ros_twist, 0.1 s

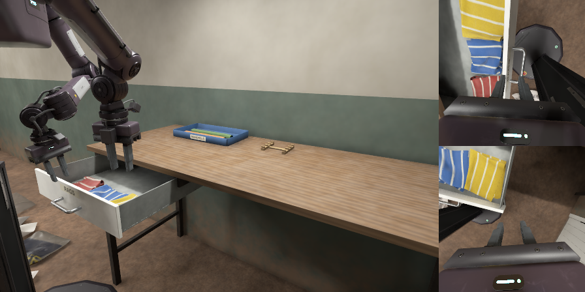R 313 -162 952, 3 5 -100, 86 -52 0, 36. L 100 44 865, 13 11 -98, -77 -61 -17, 27. Base. Camera 374 -869 1202, 28 92 -28, 96 -29 0

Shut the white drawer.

right_twist: {linear: {x: 0.000, y: 0.000, z: 0.000}, angular: {x: 0.00, y: 0.00, z: 0.00}}
right_gripper: {position: 0.036}
left_twist: {linear: {x: -0.034, y: -0.030, z: -0.115}, angular: {x: 0.10, y: -0.06, z: 0.00}}
left_gripper: {position: 0.027}
cmd_vel: {linear: {x: 0.000, y: 0.000}, angular: {z: 0.00}}
